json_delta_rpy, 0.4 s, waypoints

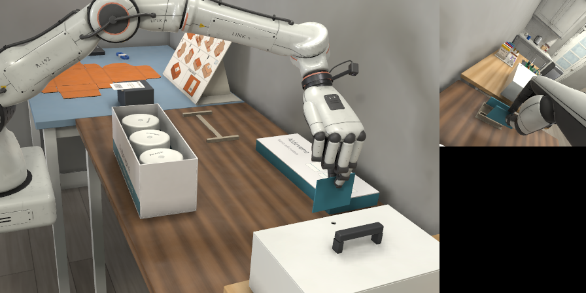R 744 -352 158, 0 -4 -100, -5 -100 4, 0, tips 21 56 176, 23 75 178, 9 61 93, -14 58 82, -30 58 74. Base. Camera 115 -1153 655, 37 84 -41, 92 -38 5

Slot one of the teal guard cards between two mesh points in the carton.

{"arm": {"position": {"x": -56.5, "y": 66.0, "z": 52.1}, "rotation": {"roll": 0.0, "pitch": 1.4, "yaw": -0.7}, "thumb": {"thumb_x": 1.1, "thumb_y": 12.4, "thumb_z": -4.2}, "index": {"index_x": 2.1, "index_y": -13.7, "index_z": -5.1}, "middle": {"middle_x": 0.0, "middle_y": 2.1, "middle_z": -3.4}, "ring": {"ring_x": -1.1, "ring_y": 1.5, "ring_z": -2.2}, "little": {"little_x": -0.5, "little_y": 1.8, "little_z": -2.5}}, "base": {"forward": 0.1, "left": 0.1, "turn_left": 0.0}}
